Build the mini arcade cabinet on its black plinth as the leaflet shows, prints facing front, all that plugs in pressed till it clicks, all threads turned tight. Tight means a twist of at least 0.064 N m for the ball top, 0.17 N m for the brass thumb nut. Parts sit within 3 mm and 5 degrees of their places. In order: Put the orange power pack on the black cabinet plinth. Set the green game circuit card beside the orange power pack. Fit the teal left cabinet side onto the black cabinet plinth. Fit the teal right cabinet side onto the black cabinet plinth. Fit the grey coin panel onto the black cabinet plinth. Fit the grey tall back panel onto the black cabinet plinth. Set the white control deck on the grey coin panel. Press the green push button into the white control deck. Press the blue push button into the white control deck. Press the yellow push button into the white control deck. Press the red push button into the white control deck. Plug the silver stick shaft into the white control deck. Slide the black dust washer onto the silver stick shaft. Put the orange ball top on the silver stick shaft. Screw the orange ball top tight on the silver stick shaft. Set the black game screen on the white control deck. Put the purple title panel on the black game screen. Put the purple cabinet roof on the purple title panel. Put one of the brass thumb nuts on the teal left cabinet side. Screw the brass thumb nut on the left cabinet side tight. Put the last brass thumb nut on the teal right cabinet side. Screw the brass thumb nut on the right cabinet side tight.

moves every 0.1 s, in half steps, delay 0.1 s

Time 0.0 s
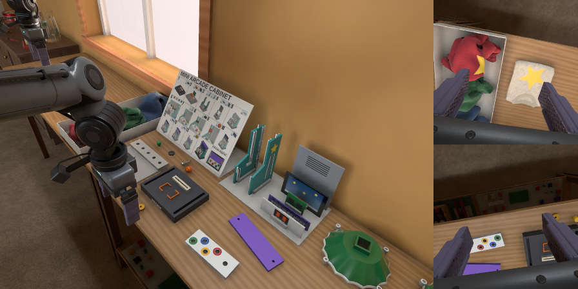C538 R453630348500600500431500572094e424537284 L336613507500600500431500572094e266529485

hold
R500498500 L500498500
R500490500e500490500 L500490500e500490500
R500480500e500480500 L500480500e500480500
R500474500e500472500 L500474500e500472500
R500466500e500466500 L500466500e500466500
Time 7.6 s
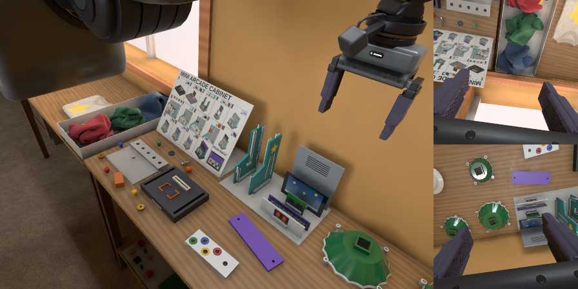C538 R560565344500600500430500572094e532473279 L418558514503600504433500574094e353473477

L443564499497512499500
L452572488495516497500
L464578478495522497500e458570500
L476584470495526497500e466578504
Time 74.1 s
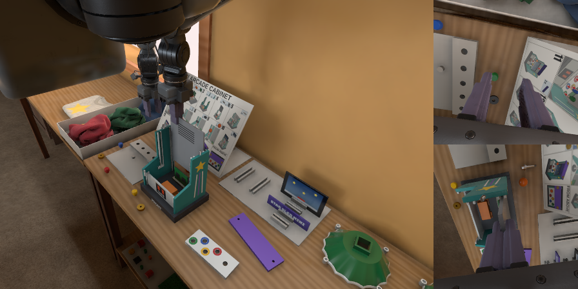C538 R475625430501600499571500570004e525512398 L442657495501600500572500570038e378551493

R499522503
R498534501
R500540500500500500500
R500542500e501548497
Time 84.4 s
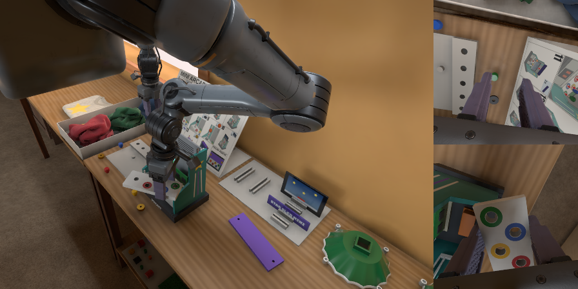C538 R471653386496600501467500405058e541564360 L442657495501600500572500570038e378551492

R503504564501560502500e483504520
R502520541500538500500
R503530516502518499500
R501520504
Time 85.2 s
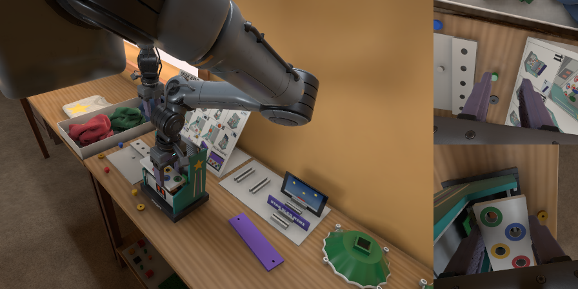C538 R472657399497600504429500430058e537565364 L442657495501600500572500570038e378551492

R500502500498502501500
R499504498
R499506498
R500510500
R500510500
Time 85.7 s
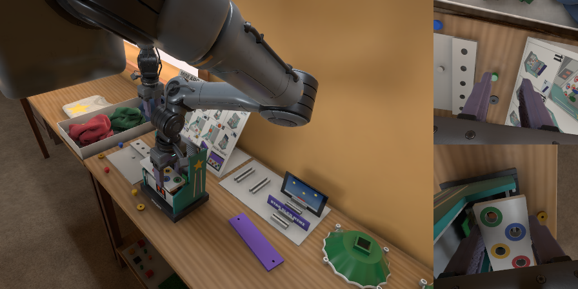C538 R472657399497600503428500431058e537566364 L442657495501600500572500570038e378551493

R502506499
R505504496
R503504497497500499500
R499504498497500497500
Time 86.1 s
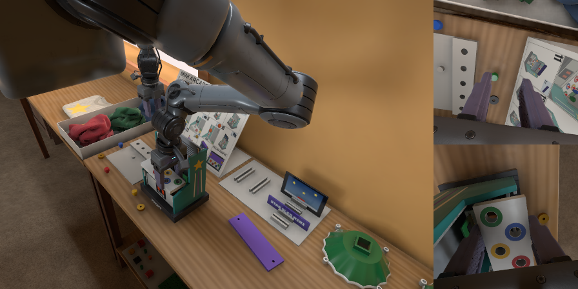C538 R472659399497600503428500431058e537567363 L442657495501600500572500570038e378551493

R500508500497500497500
R501508502495500497500
R501504502497500497500
hold
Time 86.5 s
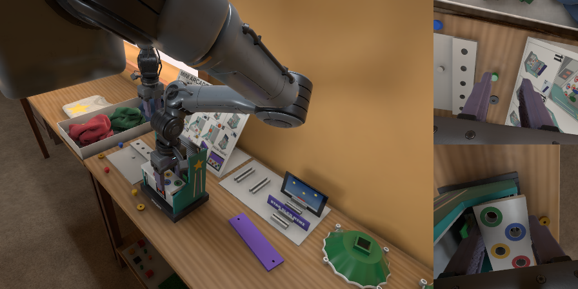C538 R472661399499600500428499431058e535567366 L442657495501600500572500570038e378551492

R500500500
hold
hold
R503504503
R511512509
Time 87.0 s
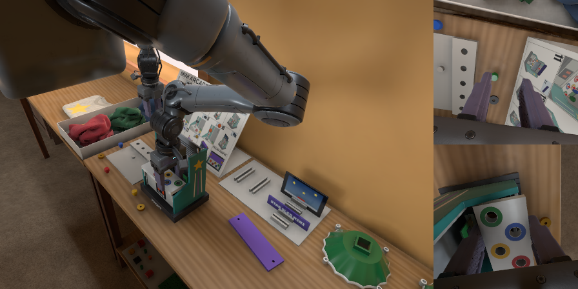C538 R472661399500600500428500431058e534567366 L442657495501600500572500570038e378551492

R511518509
R506522506
R503522503
R500522500
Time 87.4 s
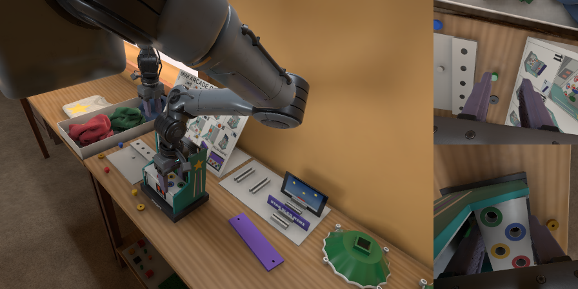C538 R474665401500600499428500431058e534568366 L442657495501600500572500570038e378551492

R500514500
hold
hold
R500500500
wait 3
R500500500500500500510
R500500500500500500509
hold
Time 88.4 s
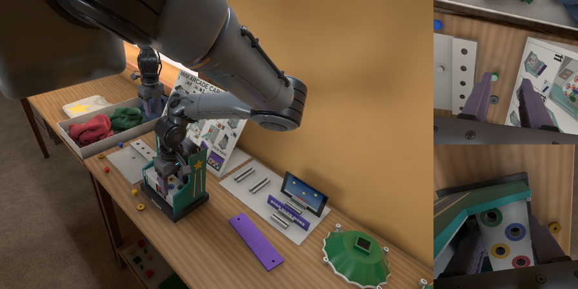C538 R474668401500600500428500431058e533569365 L442657495501600500572500570038e378551492

hold
hold
hold
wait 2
R499470503 L508510479503518501490
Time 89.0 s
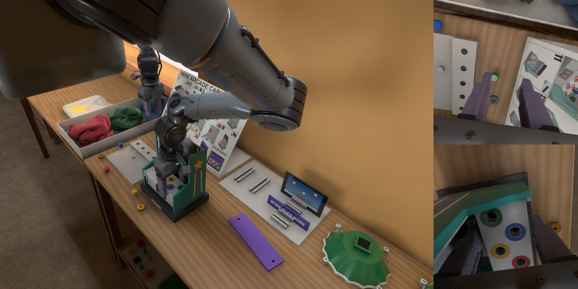C538 R474668401500600500428500431067e533569365 L442657495501600500572500570038e378551493

R495438506e512474517 L516524457506540505500
R492414509e514446546 L522544449508556506500
R486398515e512416572 L520558456509566503500
R486392517498500501500e509388583 L515568466509568503500
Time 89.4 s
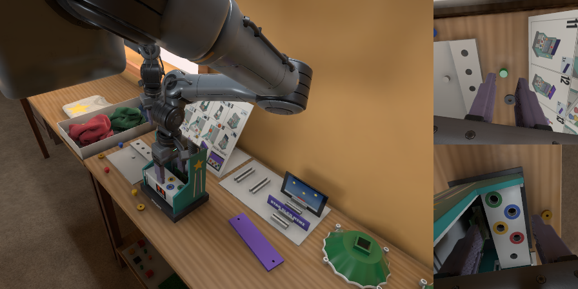C538 R473653402500600500428500431067e535563370 L446664486498600504591500542028e383555492

R492392513e506392565 L513570473509564503500
R518398505e521416521 L509562482507546502500
R545410496 L502550493504528499500
R576446483 L502528499502514499500
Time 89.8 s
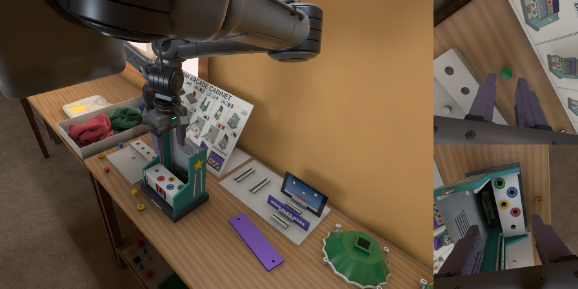C538 R474629404500600500428500431067e538541382 L448679481499599511600501502028e391561488

R599484473500500500500 L500508500502504499500
R609510466
R607520467
R607524467e543488396
